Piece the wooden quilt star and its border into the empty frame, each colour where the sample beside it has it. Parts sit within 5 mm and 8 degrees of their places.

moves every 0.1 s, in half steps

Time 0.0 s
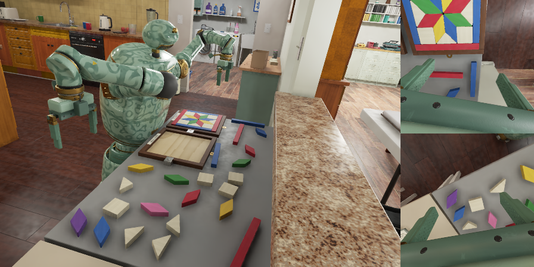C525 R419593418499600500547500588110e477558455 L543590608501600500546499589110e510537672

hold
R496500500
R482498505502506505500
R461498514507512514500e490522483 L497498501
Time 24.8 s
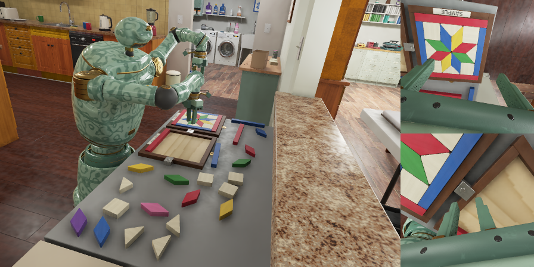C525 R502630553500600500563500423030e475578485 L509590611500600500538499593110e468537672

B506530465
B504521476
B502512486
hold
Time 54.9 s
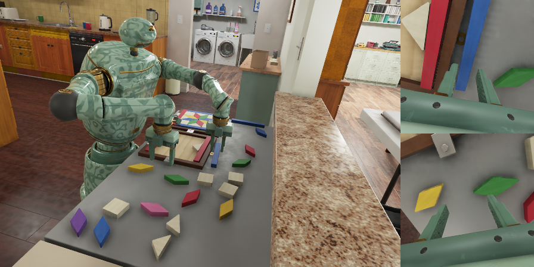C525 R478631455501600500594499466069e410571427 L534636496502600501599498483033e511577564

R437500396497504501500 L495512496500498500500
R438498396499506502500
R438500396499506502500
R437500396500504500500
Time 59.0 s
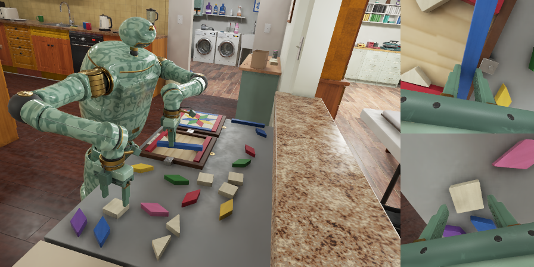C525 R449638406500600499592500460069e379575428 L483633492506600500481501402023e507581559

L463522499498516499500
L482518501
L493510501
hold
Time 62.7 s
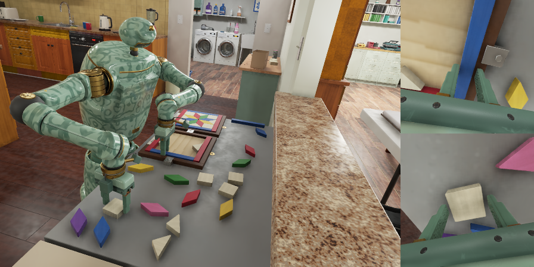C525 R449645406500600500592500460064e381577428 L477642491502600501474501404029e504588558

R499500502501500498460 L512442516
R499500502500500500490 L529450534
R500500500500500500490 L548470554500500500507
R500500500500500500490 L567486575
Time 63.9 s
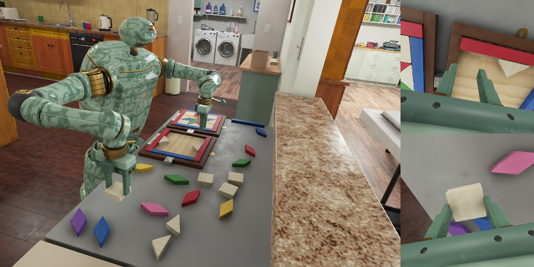C525 R451630411501600499592499461057e379574429 L520631540501600500474500404036e528584611

R530490590500494500500 L584500596
R532498606502494501500 L586500597
R533498615502494501500 L586500597
R531498618502494501500 L584500596501498498500
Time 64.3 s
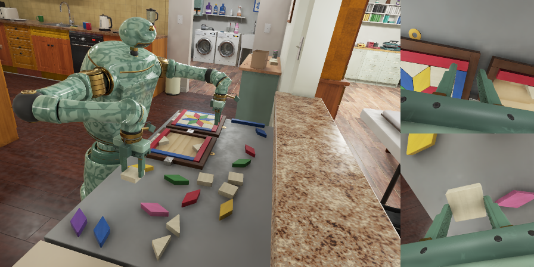C525 R458629433500600499594499465057e385574427 L539631561500600500473500404036e526586631

R530500620502494501500e555488494 L584500596
R528500620503494499500 L583500595
R526500621503494499500 L583500594
R522500623502494501500 L584500596
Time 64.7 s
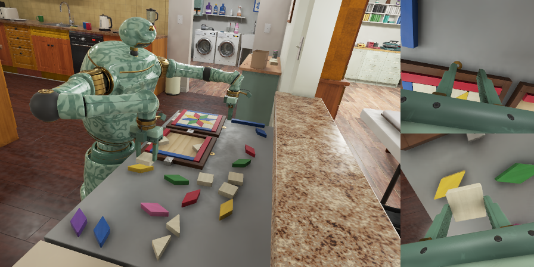C525 R464629460501600499595499469057e399572426 L558631582500600500474500403036e522586644

R520500623500494500500 L582502593
R519500626500494500500 L578508587
R516502627502494501500 L568518578
R512512617 L550526555
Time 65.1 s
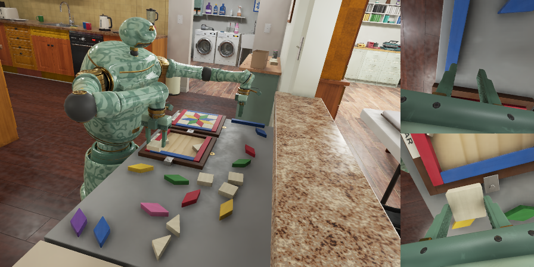C525 R468629487500600499596500473057e422572430 L575633602500600500474500403036e520588648

R509524604503496499500 L533530534
R506532577 L516520514
R504536550 L503512503
R502528525
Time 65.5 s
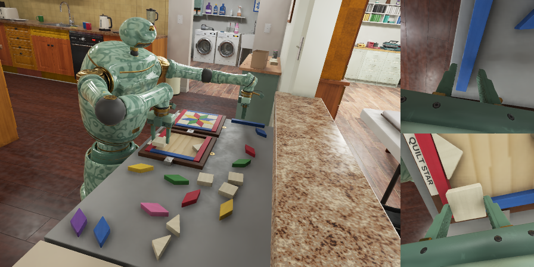C525 R469636504500600500597500475057e439577438 L579638606500600500474500403036e520590647

R500516509
hold
hold
hold
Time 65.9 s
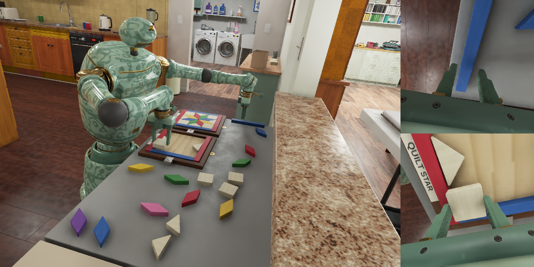C525 R470638505500600501597500475057e439579438 L579639606500600501474501403036e520590647

R500502500
R500504500
R500506500
R498508499
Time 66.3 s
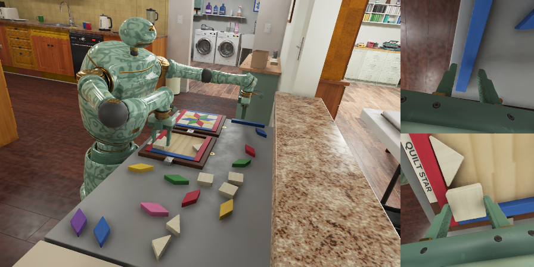C525 R470639505500600501597500475057e440579438 L579639606500600501474501403036e520590647

R498508499
R498508499
R498510499
R496510498
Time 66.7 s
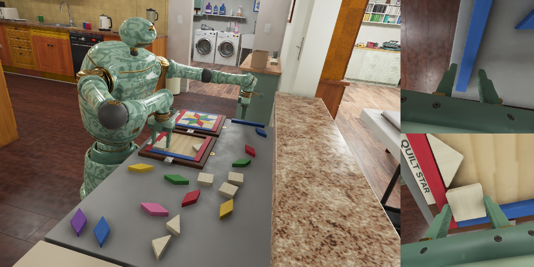C525 R469641505500600501597500475057e439581438 L579639606500600501474501403036e520590647

R496508498
R496504498498500499500
hold
R498500499
hold
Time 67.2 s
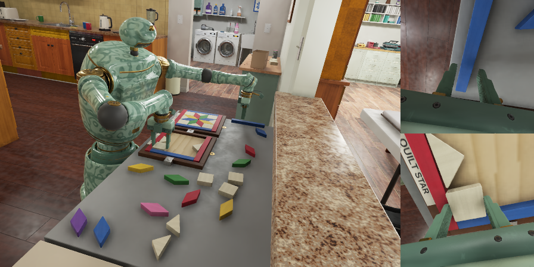C525 R469642505501600500597499475057e439581438 L579639606500600501474501403036e520590647

R498500499499500502510 L500502500
R498500499500500500506 L500514500
L500524500
L499528502
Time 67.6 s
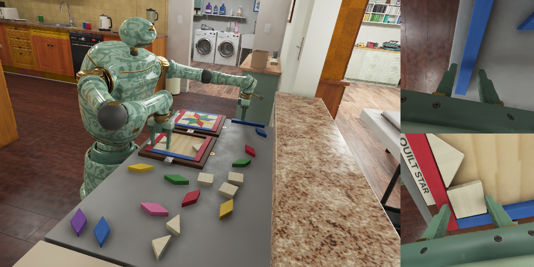C525 R469642505501600500597499475063e439581438 L580642606500600501474501403036e520591647

R500496500 L499524502
R500490500 L498516499
R503480497 L500506500501500498464
R511464490500498500500
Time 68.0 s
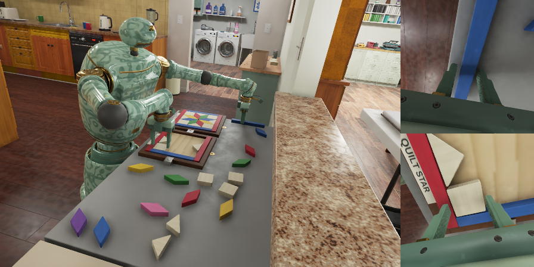C525 R470640504501600500597499475063e439580438 L580646606501600501474501403028e519593646

R525460474
R547470453500498500500
R566482435500496500507 L498498499
R578492421500494500500
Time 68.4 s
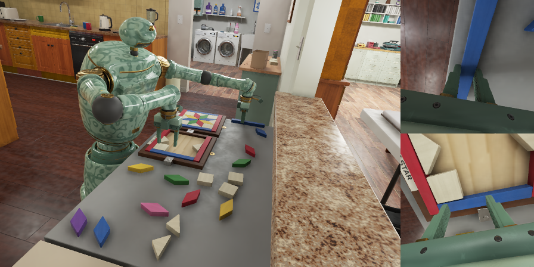C525 R480634495500600500597500477070e436574436 L580646606501600501474501403023e519593647

R586498413500494500500 L500494500
R587500412500494500500 L500486500
R590498411 L498470499
R590498411499496497500 L497446501
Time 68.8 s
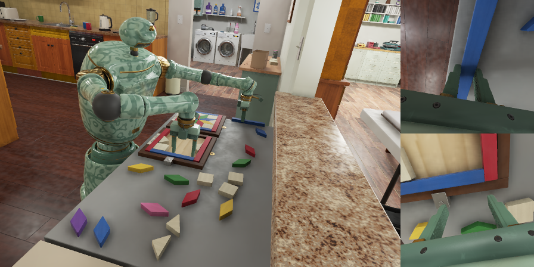C525 R499633475499600501598501481070e437572437 L580642606501600501474501403023e520592647

R586502413499494497500 L491430496
R579510419 L474434484
R567516433497496497500 L454456471
R547522453 L431478454
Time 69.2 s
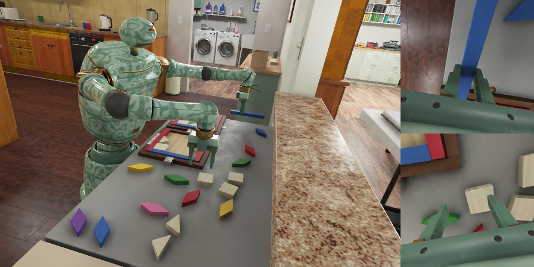C525 R517635458500600500599500485070e445573442 L574630603502600501474501403023e519586649

R527522473 L411492439
R512516488498500499500 L396496428500502500500
R503508497 L389498425
L387500424497500501500
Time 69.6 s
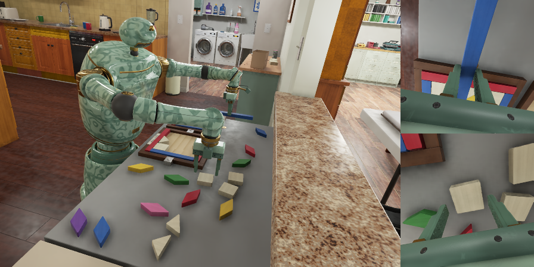C525 R520639454500600499599500485070e448575445 L553629588503600501474502404023e519585651

L391500426497500501500
L389500425
L389500425500500500500
L390500423498500499500
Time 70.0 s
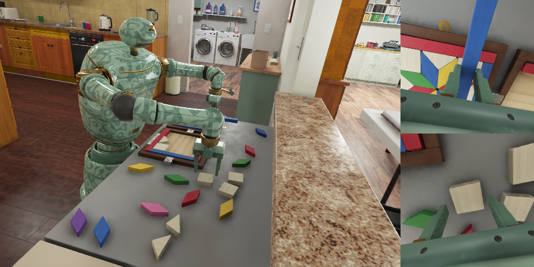C525 R520639454500600499599499485070e448575445 L530629572504600501474502403023e523584643

R500498500 L390500423
L389500425
L394504429500502500500
L399514432
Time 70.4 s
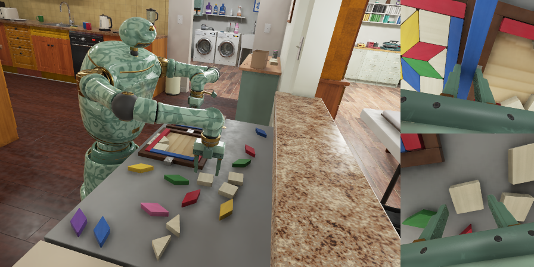C525 R521639454500600499599499485070e448575445 L507629555506600500474502404023e528582623

L416522443
L439530460497500501500
L464530478
L482520490
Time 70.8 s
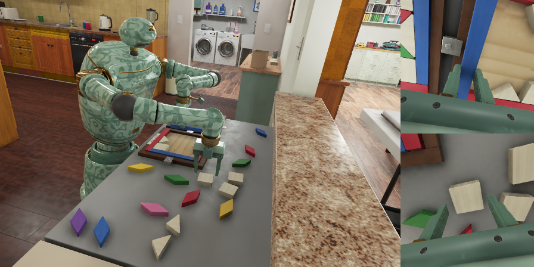C525 R521639454500600499599499485070e448575445 L493636546506600500473501404023e528585608

L493510495
L498504499
hold
hold
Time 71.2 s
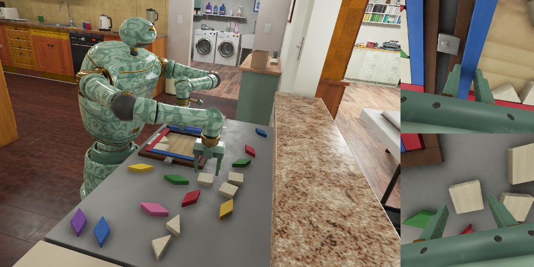C525 R521639454500600499599499485070e448575445 L493637546506600499473501404023e528586607

hold
L500502500
L500506500
L500510500
L500510500
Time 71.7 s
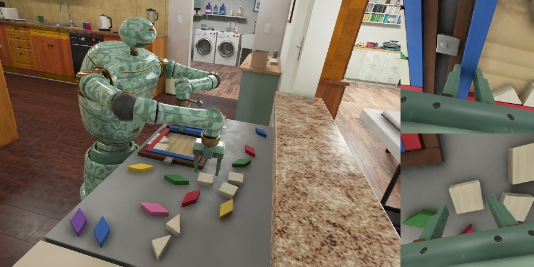C525 R521639454500600499599499485070e448575445 L493639545506600499473501404023e528587607

L497508501
L492504503
L488500503
L493502501500500504500
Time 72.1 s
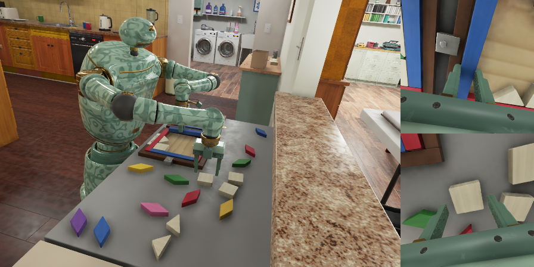C525 R521639454500600499599499485070e448575445 L492640546506600499473501404023e528588607

L495506502502500510500
L495508502
L497508503
L497508503
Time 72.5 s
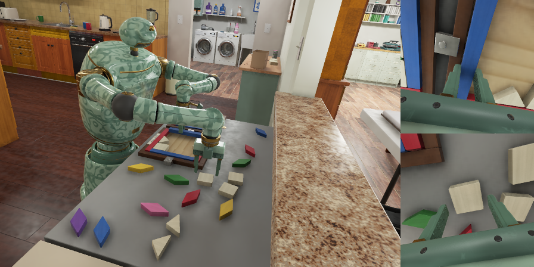C525 R521639454500600499599499485070e448575445 L492642546502600500474501404023e527590608

L498508504
L498510504501500503500
L498508504
L499504502
